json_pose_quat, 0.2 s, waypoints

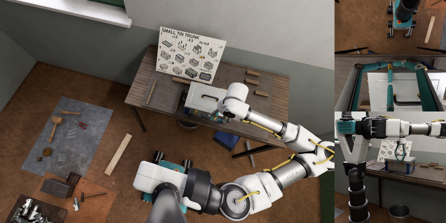R 418 -169 152, -1 1 -100, 50 87 0, 18, tips 0 -16 199, 14 8 200, -12 7 200. Base. Camera 42 8 1050, 34 11 -93, 29 -96 0
{"arm": {"position": [0.418, -0.169, 0.152], "rotation": [0.008, -0.258, -0.966, -0.005], "gripper": 0.018, "thumb": [0.000, -0.016, 0.199], "index": [0.014, 0.008, 0.200], "middle": [-0.012, 0.007, 0.200]}, "base": [0.000, 0.000, 0.000]}

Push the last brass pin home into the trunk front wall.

{"arm": {"position": [0.417, -0.180, 0.185], "rotation": [0.005, -0.258, -0.966, -0.001], "gripper": 0.062, "thumb": [0.000, -0.037, 0.200], "index": [0.032, 0.019, 0.200], "middle": [-0.038, 0.022, 0.199]}}
